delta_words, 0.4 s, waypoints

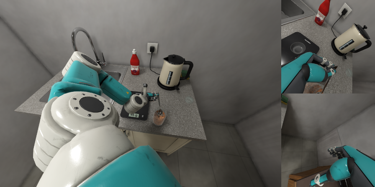R 398 125 -48, 0 100 1, 84 0 54, 63, tips 10 -8 81, 14 69 82, 3 70 83, -8 70 80, -19 69 68. L 81 368 306, 94 21 26, 33 -56 -76, 0, tips 10 -25 82, 14 -33 83, 3 -34 82, -8 -30 79, -17 -30 72. Head 54 49. Camera 542, 0 76 65, 100 0 0

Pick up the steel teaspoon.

R right 0 L right 1 down 9 near 6 tipaway 1 open 1t501488495i498508496m501503498r500502499l500500500 E499500
